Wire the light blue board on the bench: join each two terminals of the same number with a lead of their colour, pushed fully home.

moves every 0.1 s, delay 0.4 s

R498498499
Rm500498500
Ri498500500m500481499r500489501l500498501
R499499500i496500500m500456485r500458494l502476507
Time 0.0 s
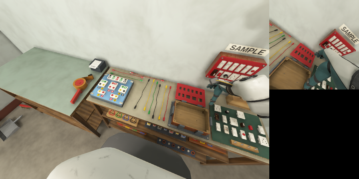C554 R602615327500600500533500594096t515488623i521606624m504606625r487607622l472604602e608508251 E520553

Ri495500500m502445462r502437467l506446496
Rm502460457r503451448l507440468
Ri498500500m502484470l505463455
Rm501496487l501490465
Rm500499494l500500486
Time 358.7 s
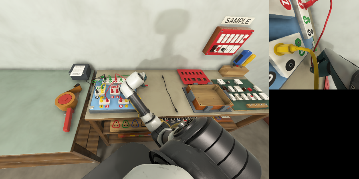C550 R523634374555582515474500597000t515537625i517553626m507544568r490542560l478540555e541629285 E462546

R491463498488486511500
R491464498488485510500
R489467498488486509500
R487467498488486509500
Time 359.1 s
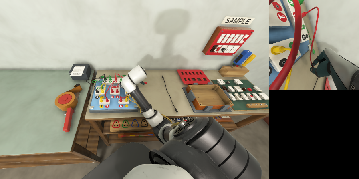C550 R520626373547587514465504594000t515537625i516554626m507544566r490542559l479541554e543627290 E462546

R483468497486485510500
R479468496485484512500
R473470495484484514500
R468475494483485516500
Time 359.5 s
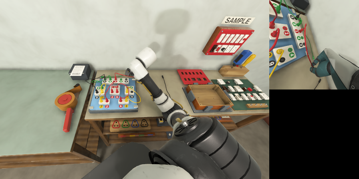C550 R515612372532594506445513583000t515537625i516554626m507544565r490542559l478541553e555615306 E462546

R463483494483485517500
R461490495483485517500
R459498495482485517500
R460505495482485516500
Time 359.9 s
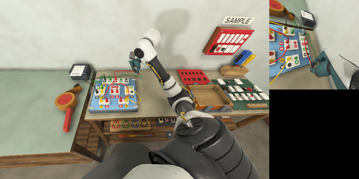C550 R505600370516598491426518564000t515537625i516554626m507544565r490542559l478541553e560601318 E462546

R461516495481486515500
R464526495482486514500
R471533495484488513500
R478533497488492510500
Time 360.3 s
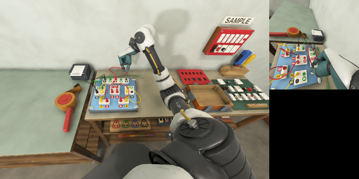C550 R488598367498594467410513542000t515537625i516554626m507544565r490542559l478541553e550598323 E462546

R484529497493496506500
R488521496
R494510497
R498502498
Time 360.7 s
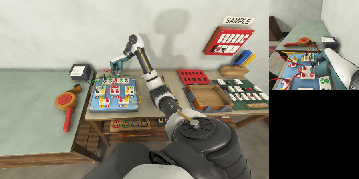C550 R475609365490582443402503522000t515537625i516554626m507544565r490542559l478541553e538601323 E462546

hold
hold
hold
R500501499495500500500
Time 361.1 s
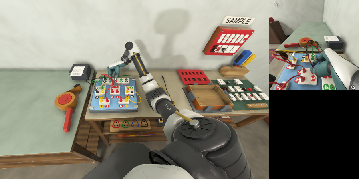C550 R470617364488579440402500519000t515537625i516554626m507544565r490542559l478541553e533603321 E462546

R499503500490500499500
R499505500492500499500
R500505499
R501505499
R501504499500500500500
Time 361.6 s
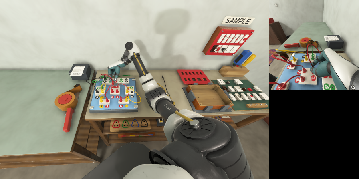C550 R470617364488576436402501519000t515537625i516554626m507544565r490542559l478541553e532603322 E462546

R501502499
hold
hold
hold
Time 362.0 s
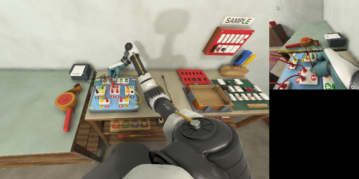C550 R470620364489573433402503519000t515537625i516554626m507544565r490542559l479541553e531602322 E462546

R501503499t501512497i502488496m500500499r500500499l500500499
R501507500t501513496i502487495m500501498r500500498
R501508500r500501498l500500498
R501507501
R502507501
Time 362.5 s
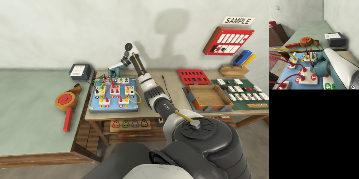C550 R470620364489573433402502519000t515537625i516554626m507544565r490542559l479541553e530602322 E462546

R502508501
R502509501
R502510500
R503512500
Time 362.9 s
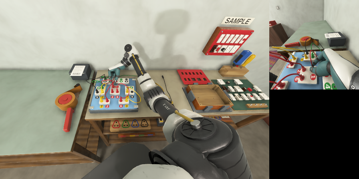C550 R470622365489574433402502518000t516538625i516554626m507545564r490543557l479542551e530602323 E462546

R503513500
hold
hold
R503510500
